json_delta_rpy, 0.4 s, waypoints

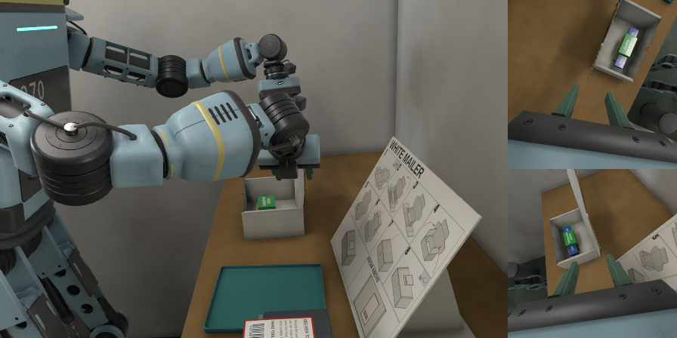R 591 -87 188, 12 71 -70, 99 -17 0, 51. L 598 282 205, 7 -30 -95, -98 -17 -1, 49. Base. Camera 533 -913 497, -3 94 -33, 100 0 -9

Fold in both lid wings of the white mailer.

{"right": {"position": {"x": 2.2, "y": 11.2, "z": -12.2}, "rotation": {"roll": 0.1, "pitch": 0.5, "yaw": 0.5}, "grip": 0.40}, "left": {"position": {"x": 2.6, "y": -11.3, "z": -11.5}, "rotation": {"roll": 0.1, "pitch": 0.5, "yaw": -0.2}, "grip": 0.38}}
